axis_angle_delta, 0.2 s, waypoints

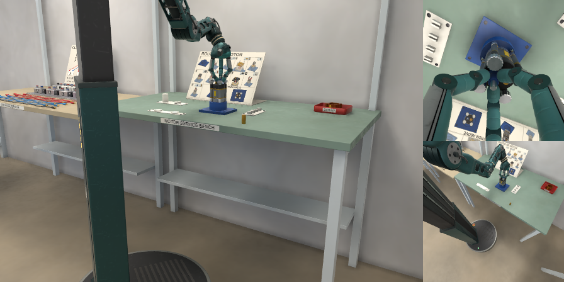R 464 317 1006, 0 0 -100, -55 83 0, 14, tips 0 -15 151, 13 7 151, -14 8 151. Base. Camera -227 -1204 1166, 38 89 -26, 92 -39 0

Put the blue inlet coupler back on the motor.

position: 0.0 0.0 0.2; gripper: 1.8; thumb: 0.0 -0.2 0.0; index: 0.2 0.1 0.0; middle: -0.2 0.1 0.0
base: 0.0 0.0 0.0
